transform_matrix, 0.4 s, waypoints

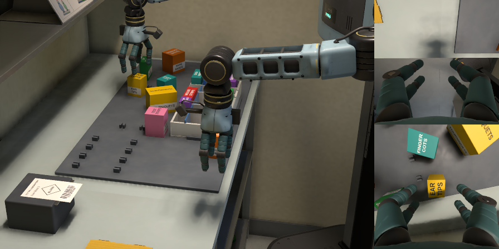R 574 -417 112, 1 0 -100, 68 73 0, 74, tips 19 -45 131, 19 45 131, -19 45 131, -19 -45 131. L 559 259 135, 0 0 -100, -51 -86 0, 49, tips 19 33 131, 19 -32 131, -19 -32 131, -19 32 131. Base. Camera 992 1365 810, -28 -85 -45, -95 31 0
right matrix: -0.729 0.685 0.005 0.574 0.685 0.729 0.001 -0.417 -0.003 0.004 -1.000 0.112; gripper: 0.074; thumb: 0.019 -0.045 0.131; index: 0.019 0.045 0.131; middle: -0.019 0.045 0.131; ring: -0.019 -0.045 0.131
left matrix: 0.858 -0.513 -0.001 0.559 -0.513 -0.858 0.003 0.259 -0.003 -0.002 -1.000 0.135; gripper: 0.049; thumb: 0.019 0.033 0.131; index: 0.019 -0.032 0.131; middle: -0.019 -0.032 0.131; ring: -0.019 0.032 0.131
base: 0.000 0.000 0.000

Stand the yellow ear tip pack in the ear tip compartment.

right matrix: -0.729 0.685 0.005 0.573 0.685 0.729 0.001 -0.417 -0.003 0.004 -1.000 0.079; gripper: 0.050; thumb: 0.019 -0.034 0.131; index: 0.019 0.033 0.131; middle: -0.019 0.033 0.131; ring: -0.019 -0.033 0.131
left thumb: 0.019 0.032 0.131; index: 0.019 -0.033 0.131
